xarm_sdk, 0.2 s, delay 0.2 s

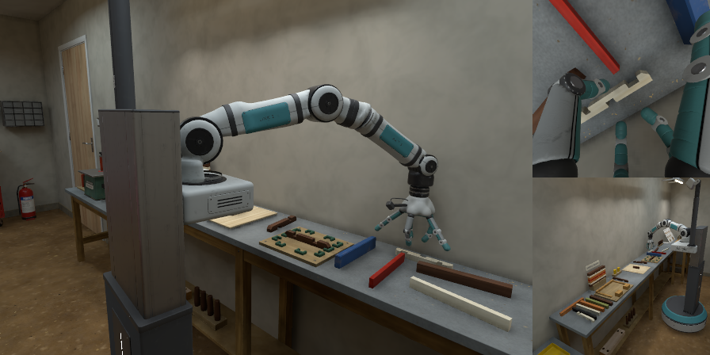R 705 -284 76, -1 1 -100, 100 10 0, 60, tips 0 -38 147, 112 -37 129, 22 31 147, -22 31 146, -112 -36 130. Base. Camera -340 -773 484, 62 76 -19, 77 -63 1
arm.set_servo_cartesian([705.1, -284.0, 75.7, -179.7, -0.5, 95.6])
arm.set_gripper_position(325)
arm.move_thumb(0.0, -38.4, 146.8)
arm.move_index(112.5, -36.7, 129.3)
arm.move_middle(22.4, 31.0, 146.7)
arm.move_ring(-22.5, 30.6, 146.4)
arm.move_little(-111.9, -36.1, 130.1)
base.move(0.0, 0.0, 0.0)

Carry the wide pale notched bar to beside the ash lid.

arm.set_servo_cartesian([713.5, -292.0, 64.4, -180.1, -0.1, 95.5])
arm.set_gripper_position(326)
arm.move_thumb(0.0, -38.5, 146.8)
arm.move_index(112.4, -36.5, 129.5)
arm.move_middle(22.5, 31.0, 146.6)
arm.move_ring(-22.6, 30.6, 146.3)
arm.move_little(-113.8, -36.8, 128.2)
base.move(0.0, -0.2, 0.0)
